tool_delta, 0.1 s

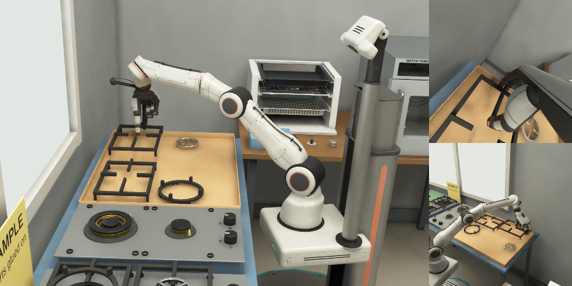R -286 797 2102, 0 99 -16, 0 16 99, 88, tips 22 12 177, 34 121 178, 9 121 178, -14 59 80, -31 59 73. Base. Camera 1676, 1 38 93, 100 -3 0

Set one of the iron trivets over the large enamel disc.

R498498496503500500485t503557487i498469496m499472494r500502499l500500500 B500500500
